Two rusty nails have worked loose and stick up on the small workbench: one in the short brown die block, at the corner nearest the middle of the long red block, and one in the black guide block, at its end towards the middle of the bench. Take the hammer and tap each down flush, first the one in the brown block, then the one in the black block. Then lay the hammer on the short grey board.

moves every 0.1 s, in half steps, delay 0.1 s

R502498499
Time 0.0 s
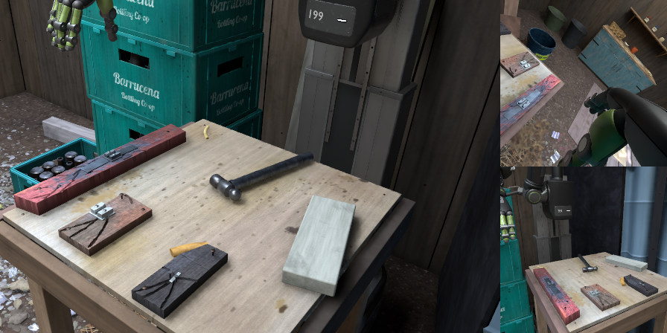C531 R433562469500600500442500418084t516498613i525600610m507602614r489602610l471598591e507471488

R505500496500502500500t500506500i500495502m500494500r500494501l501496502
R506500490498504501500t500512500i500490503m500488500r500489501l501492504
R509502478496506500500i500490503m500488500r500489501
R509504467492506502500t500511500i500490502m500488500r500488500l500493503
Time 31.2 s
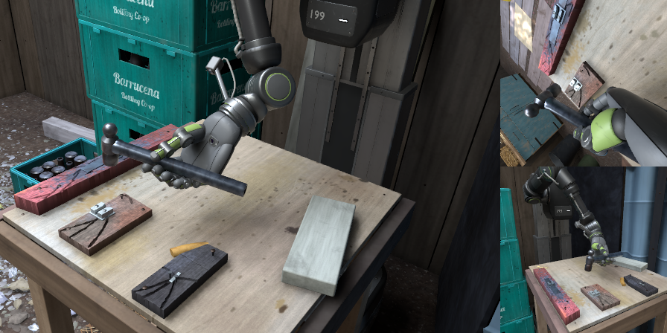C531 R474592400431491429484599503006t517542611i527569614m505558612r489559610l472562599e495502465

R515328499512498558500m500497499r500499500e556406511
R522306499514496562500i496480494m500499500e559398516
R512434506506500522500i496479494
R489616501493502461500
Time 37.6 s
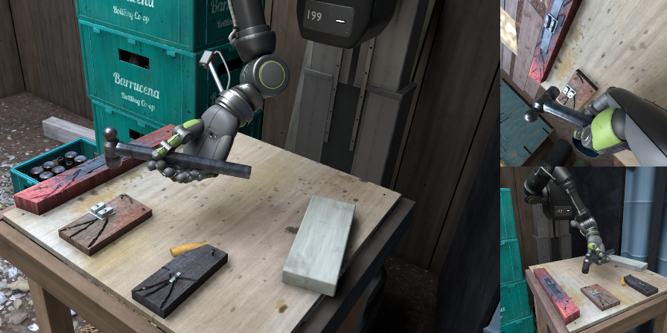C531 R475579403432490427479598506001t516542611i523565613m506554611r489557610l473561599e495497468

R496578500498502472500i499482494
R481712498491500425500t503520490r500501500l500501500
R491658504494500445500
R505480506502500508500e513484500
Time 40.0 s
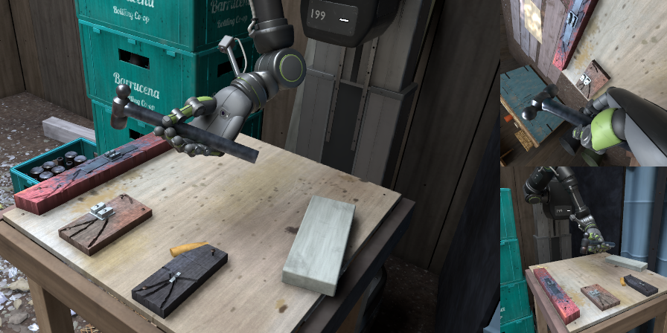C531 R478576405435476428471596495001t518541611i527564613m506554611r489557610l473561599e500493468

R493592503499500470500e472548491
R509362500505500548500r500501500l501499500e550424512
R521300501506500568500t504523489i496485495r500502500e569394520
R513392505t503521490i496483494e537448513
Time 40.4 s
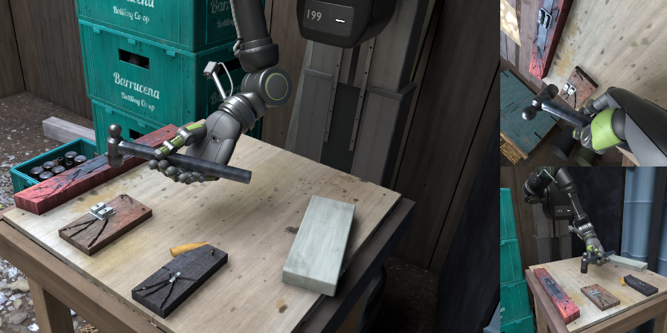C531 R476579404434479428475597494002t517541612i527564613m506554611r489556610l474562599e497499466

R496566502499500478500r500499500l500499500e478536491
R481712498493500424500t503520491e424616480
R491648504498500448500e450576488
R504426503504500527500
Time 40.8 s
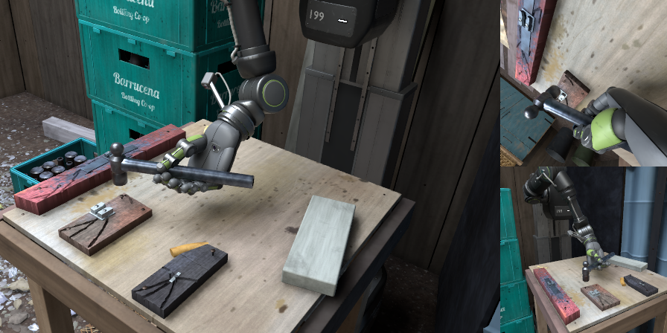C531 R475599405430493429497600492001t517542611i523564612m506554611r489556610l474562599e494503465

R519302502507498567500t505522490i500485496r500501500l499499500e544402523
R516354501503500549500t502518491i500480494r500502500e524436522
R502512504500502496500e485512501
R486676498495500438500r500499500l499499500e440598484
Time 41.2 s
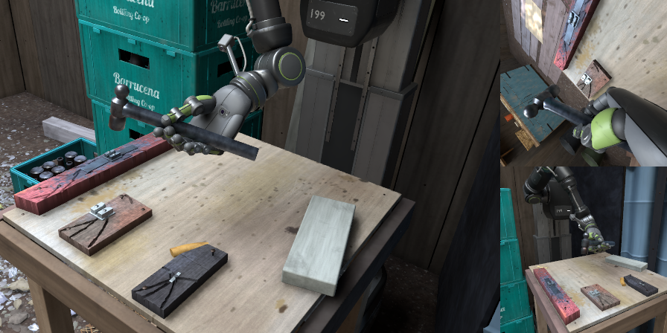C531 R478573405436475428468595495001t518543611i525566613m506554611r489557610l473561599e498494468

R486688502495500434500e437604488
R500488504501500506500e504492500
R515312499506500564500e561398513
R518328500506500559500i498482494r500502500e556412516
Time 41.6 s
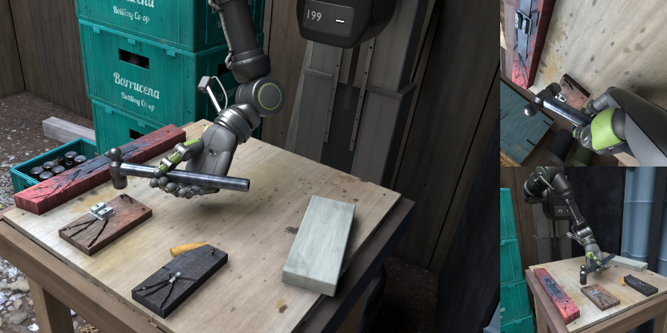C531 R475587405432484428484598493001t518542611i525565613m506554611r489556610l473560599e491505466

R506472504502500510500e511488504
R488650499495500447500e451580486
R485710501494500426500r500499500e419620492
R496580506499500474500e450554506
